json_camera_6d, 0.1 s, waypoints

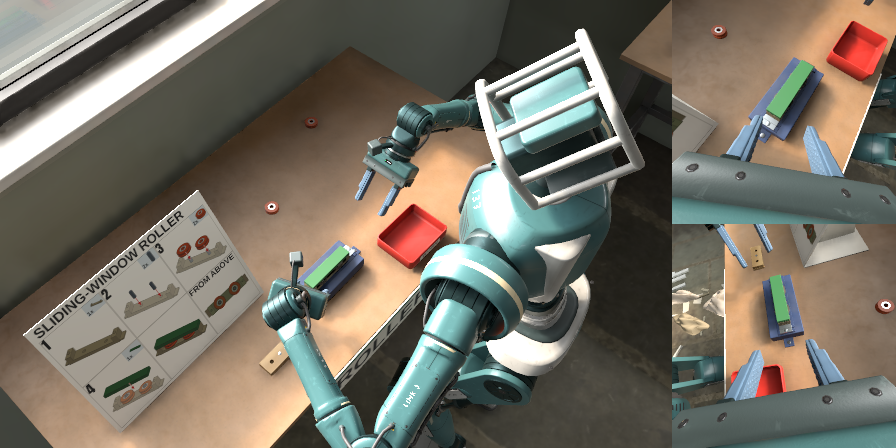R 80 -48 1441, -42 83 36, -75 -54 38, 56. L -55 140 1363, 19 -8 98, 94 30 -16, 54. Base. Camera 1311, -1 -56 -83
{"right": {"position": [0.080, -0.048, 1.441], "rotation": [-0.507, 0.111, -0.855, -0.752, -0.541, 0.376], "gripper": 0.056}, "left": {"position": [-0.055, 0.140, 1.363], "rotation": [0.281, -0.951, -0.130, 0.940, 0.300, -0.161], "gripper": 0.054}, "base": [0.000, 0.000, 0.000]}

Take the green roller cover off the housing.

{"right": {"position": [0.080, -0.048, 1.440], "rotation": [-0.510, 0.106, -0.854, -0.749, -0.544, 0.379], "gripper": 0.056}, "left": {"position": [-0.051, 0.126, 1.379], "rotation": [0.382, -0.914, -0.135, 0.882, 0.404, -0.243], "gripper": 0.054}, "base": [0.000, 0.000, 0.000]}
